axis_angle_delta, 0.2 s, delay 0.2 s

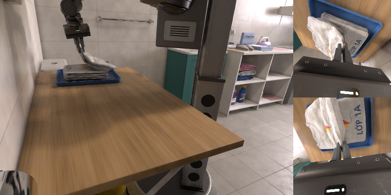R 600 -100 169, -26 14 -96, 84 53 -15, 7. L 525 19 169, 2 -30 -95, 83 53 -15, 7. Base. Camera 53 934 318, 13 -92 -37, -99 -15 5

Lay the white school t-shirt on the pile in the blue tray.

right position: 1.7 1.0 -2.1; rotation: 0.62 -0.78 0.11 1.5; gripper: 0.4
left position: 1.7 1.1 -2.0; rotation: 0.64 -0.72 -0.26 1.6; gripper: 0.5
base: 0.0 0.0 0.0
